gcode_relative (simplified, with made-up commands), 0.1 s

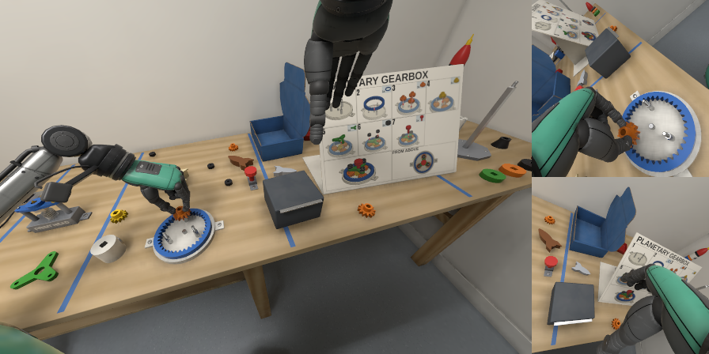R 472 20 276, 0 0 -100, 100 0 0, 96, tips 15 -12 123, 21 106 124, 4 106 125, -13 107 122, -28 104 102. L 411 317 63, 2 0 -100, -45 89 -1, 6, tips 15 -31 124, 16 -60 126, 7 -44 66, -10 -41 59, -21 -41 53. Base. Camera 204 24 386, 72 23 -66, 25 -97 -7

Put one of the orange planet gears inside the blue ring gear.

T2 G91 G1 X0.1 Y0.1 Z-0.3 A0.0 B0.0 C0.3 S0.0
